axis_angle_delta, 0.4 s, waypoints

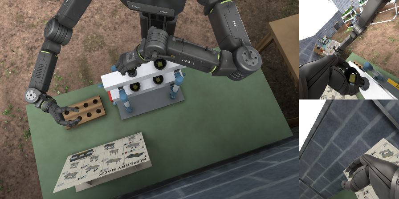R 606 -213 347, -28 96 0, 96 28 0, 24, tips 12 21 105, 18 58 105, 4 57 106, -10 58 102, -23 60 92. L 387 -28 448, 0 0 -100, -27 96 0, 45, tips 13 -10 105, 18 -68 105, 3 -68 105, -11 -62 102, -24 -63 92. Base. Camera 693 114 1215, -24 -5 -97, -21 98 0

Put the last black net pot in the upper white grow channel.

right position: 0.0 0.1 0.0; rotation: -0.35 -0.94 -0.01 0.1; gripper: 2.4; thumb: 0.0 0.0 0.0; index: 0.0 -0.1 0.0; middle: 0.0 -0.1 -0.1; ring: 0.0 0.1 0.0; little: 0.0 0.0 0.1
left position: -0.1 -0.1 -0.5; rotation: -0.27 -0.09 -0.96 0.8; gripper: 3.0; thumb: 0.0 -0.9 -0.1; index: -0.1 0.5 -0.1; middle: 0.0 0.3 -0.1; ring: 0.0 0.0 0.0; little: 0.0 -0.1 0.0
base: 0.0 0.0 0.0
